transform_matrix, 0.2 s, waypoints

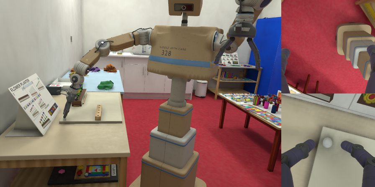R 497 -535 56, 27 -21 -94, -61 -79 0, 43, tips 0 -30 146, 0 30 147. L 416 380 475, 0 0 -100, 0 -100 0, 126, tips 0 75 146, 0 -74 147. Base. Camera 1304 495 562, -82 -50 -27, -53 85 5
right matrix: 0.744 -0.612 0.267 0.497 -0.575 -0.791 -0.210 -0.535 0.340 0.003 -0.940 0.056; gripper: 0.043; thumb: 0.000 -0.030 0.146; index: 0.000 0.030 0.147
left matrix: 1.000 0.000 -0.002 0.416 0.000 -1.000 0.000 0.380 -0.002 0.000 -1.000 0.475; gripper: 0.126; thumb: 0.000 0.075 0.146; index: 0.000 -0.074 0.147
base: 0.000 0.000 0.000

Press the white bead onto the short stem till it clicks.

right matrix: 0.744 -0.613 0.268 0.499 -0.576 -0.790 -0.210 -0.535 0.340 0.002 -0.940 0.051; gripper: 0.034; thumb: 0.000 -0.026 0.146; index: 0.000 0.025 0.147
left matrix: 1.000 0.000 -0.002 0.417 0.000 -1.000 0.000 0.380 -0.002 0.000 -1.000 0.475
base: 0.001 0.000 0.001
